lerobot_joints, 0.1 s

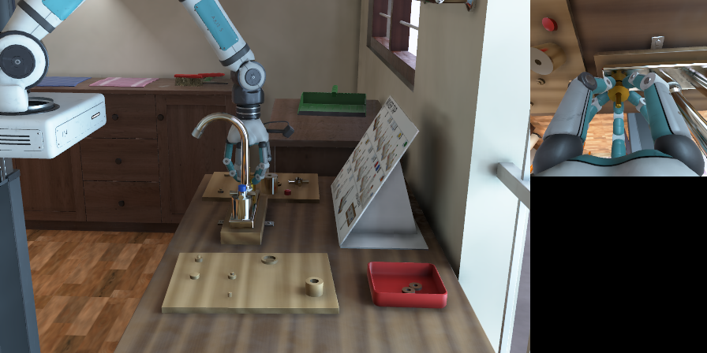R joints -25 37 109 1 34 170, 514 212 895, 0 0 -100, -82 -57 0, 28, tips 0 -21 147, 22 -6 147, 13 18 147, -13 18 147, -22 -6 148. Torso joints 736. Base. Camera 678 -1242 1352, -8 95 -30, 100 8 0
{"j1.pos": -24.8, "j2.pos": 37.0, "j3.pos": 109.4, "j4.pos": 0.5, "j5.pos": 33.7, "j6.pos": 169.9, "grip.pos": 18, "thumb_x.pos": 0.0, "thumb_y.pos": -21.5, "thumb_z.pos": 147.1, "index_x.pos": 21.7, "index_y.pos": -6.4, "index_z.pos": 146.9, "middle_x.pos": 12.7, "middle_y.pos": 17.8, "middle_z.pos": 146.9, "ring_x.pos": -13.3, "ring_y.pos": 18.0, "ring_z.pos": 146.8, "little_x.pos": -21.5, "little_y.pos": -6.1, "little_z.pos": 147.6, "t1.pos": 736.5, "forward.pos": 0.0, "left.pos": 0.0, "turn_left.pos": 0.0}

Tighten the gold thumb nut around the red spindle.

{"j1.pos": -24.8, "j2.pos": 36.9, "j3.pos": 109.3, "j4.pos": 0.4, "j5.pos": 33.8, "j6.pos": 169.7, "grip.pos": 18, "thumb_x.pos": 0.0, "thumb_y.pos": -22.8, "thumb_z.pos": 147.1, "index_x.pos": 23.0, "index_y.pos": -6.5, "index_z.pos": 147.0, "middle_x.pos": 13.9, "middle_y.pos": 18.2, "middle_z.pos": 147.0, "ring_x.pos": -13.5, "ring_y.pos": 19.3, "ring_z.pos": 146.9, "little_x.pos": -21.8, "little_y.pos": -5.9, "little_z.pos": 147.2, "t1.pos": 736.5, "forward.pos": 0.2, "left.pos": 0.0, "turn_left.pos": 0.0}
